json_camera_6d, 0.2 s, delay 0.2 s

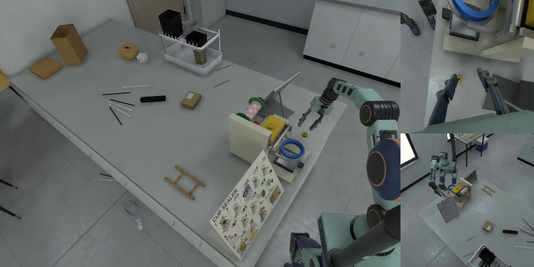R 601 -47 1374, -20 65 73, -95 -31 2, 58. Base. Camera 1243, -11 -61 -78
{"arm": {"position": [0.601, -0.047, 1.374], "rotation": [-0.239, 0.694, -0.679, -0.950, -0.313, 0.015], "gripper": 0.058}, "base": [0.000, 0.000, 0.000]}

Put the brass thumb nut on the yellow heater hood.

{"arm": {"position": [0.613, -0.044, 1.396], "rotation": [0.008, 0.749, -0.663, -0.998, -0.035, -0.052], "gripper": 0.058}, "base": [0.000, 0.000, 0.000]}
